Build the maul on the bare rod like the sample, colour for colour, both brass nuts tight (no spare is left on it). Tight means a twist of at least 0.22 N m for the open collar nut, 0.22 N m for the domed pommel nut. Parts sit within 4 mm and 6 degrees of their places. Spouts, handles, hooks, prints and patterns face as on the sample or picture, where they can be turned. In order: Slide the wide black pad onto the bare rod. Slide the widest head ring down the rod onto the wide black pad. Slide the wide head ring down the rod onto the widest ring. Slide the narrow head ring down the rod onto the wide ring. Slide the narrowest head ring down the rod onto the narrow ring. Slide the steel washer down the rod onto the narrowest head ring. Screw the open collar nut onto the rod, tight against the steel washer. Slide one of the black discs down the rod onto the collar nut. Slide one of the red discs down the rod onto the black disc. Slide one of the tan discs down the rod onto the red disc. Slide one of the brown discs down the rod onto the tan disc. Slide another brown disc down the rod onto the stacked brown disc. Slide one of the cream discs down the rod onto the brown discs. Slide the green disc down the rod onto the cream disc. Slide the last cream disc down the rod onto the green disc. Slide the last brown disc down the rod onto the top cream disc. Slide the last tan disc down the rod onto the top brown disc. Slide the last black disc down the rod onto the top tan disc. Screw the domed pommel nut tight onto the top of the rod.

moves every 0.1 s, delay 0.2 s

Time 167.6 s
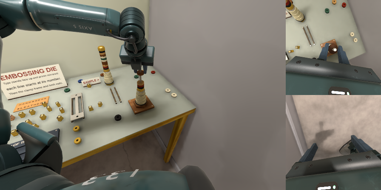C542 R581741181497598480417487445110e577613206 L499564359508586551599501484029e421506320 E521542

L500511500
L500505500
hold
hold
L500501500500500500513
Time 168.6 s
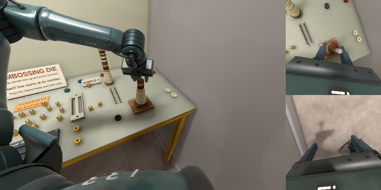C542 R581741181497598480417487445110e577613206 L499573359508585551599500484042e422509322 E521542

L495490481
L492488476
L484490479
L472498489
L460504497e460513481
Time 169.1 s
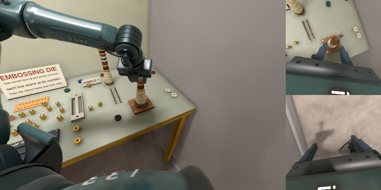C542 R581741181497598480417487445110e577613206 L496569351508585551599500484042e418507320 E521542

Re501500500 L451507500e453520475
L448507500e450529470
L447508501e452536466
L447508501e457544462
L447508501
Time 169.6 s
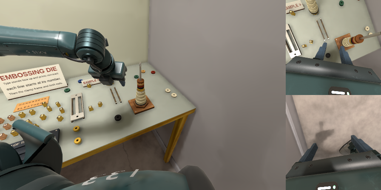C542 R581741181497598480417487445110e577613206 L472571349508585551599500484042e396517308 E521542

L446508501
L446508501
L446508500
L447508500
L446508500e496534459
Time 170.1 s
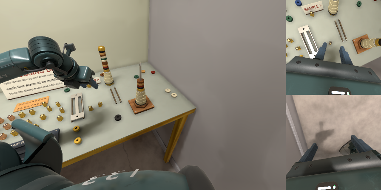C542 R581741181497598480417487445110e577613206 L443575350508585552599500484042e377542284 E521542

L447507499e500531463
L447506497e502527465
L447506494e504522469
L448505491e505518471
L448504489e506515474
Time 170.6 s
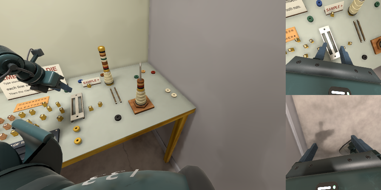C542 R581741181497598480417487445110e576613206 L413579349507585552599501485042e375561262 E521542

Re501500500 L448504486e506513476
L450504483e506510479
Re503500501 L451502481e505508481
L452501478e505506483
L453500475e505504484
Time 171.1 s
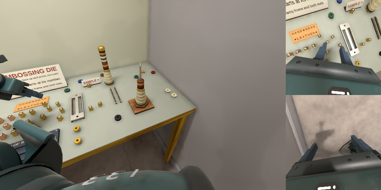C542 R581741181497598480417487445110e576613206 L385581342507585551599501485042e378569247 E521542

Re500500500 L454499473e504502485
L455499470e503501486
Re502500501 L458498468e503500486
L460497466e503498487
L461497464e502496487
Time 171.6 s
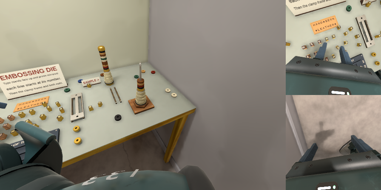C542 R581741181497598480417487445110e577613206 L359580327507586551599501485042e381571238 E521542

L463496462e501494488
L465495460e501493488
L467494459e500491489
L469494458e500490489
L469494457e499488490
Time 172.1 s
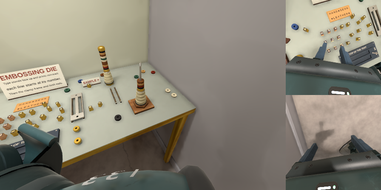C542 R581741181497598480417487445110e576613206 L339578306506586551599501485042e382569232 E521542

L469494456e498485491
L471495458e497483493
L472497461e496483496
L478505469
L486515481
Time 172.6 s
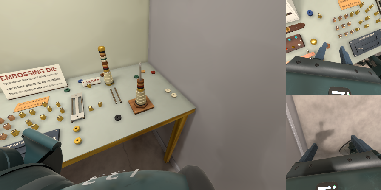C542 R581741181497598480417487445110e576613206 L322576283507586550599501485042e381561227 E521542

L492519490
L497516496
L500510500
hold
hold
